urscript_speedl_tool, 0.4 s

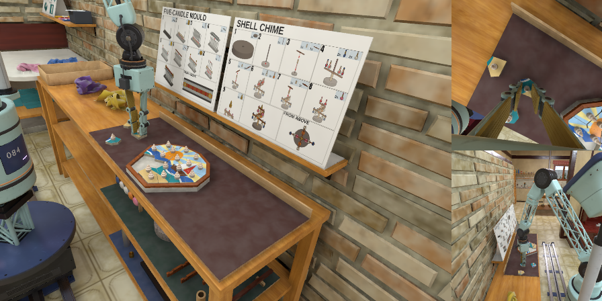R -312 478 1020, 0 100 0, 88 0 -47, 28. Base. Camera 522, 3 48 88, 100 -7 0

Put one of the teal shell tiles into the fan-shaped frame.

speedl(in_tool([0.000, 0.000, 0.002, 0.00, 0.00, 0.00]), a=5)
rq_move(255)
set_base([0.000, 0.000, 0.000])
